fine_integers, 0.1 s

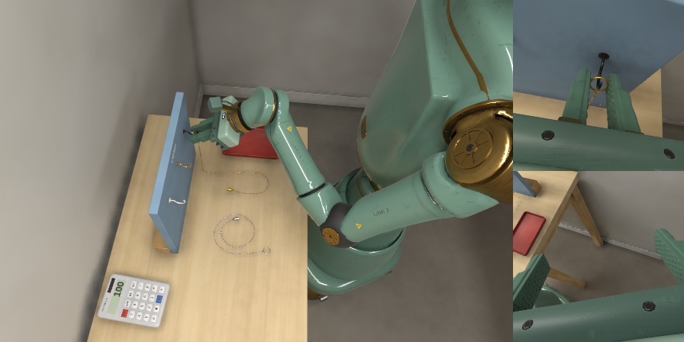R 397 -475 1138, 60 48 -64, 60 -80 -3, 110. L 546 75 991, 80 5 -60, 8 -100 1, 18. Camera 361 545 1710, 3 -48 -88, -99 -14 4
39721,-47500,113759,-24765,-8019,-11423,11000,54602,7510,99143,-27850,-1132,-13973,1774

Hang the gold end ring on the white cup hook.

39733,-47472,113772,-24765,-8023,-11425,11000,54502,7506,99346,-28731,-1183,-11987,1283
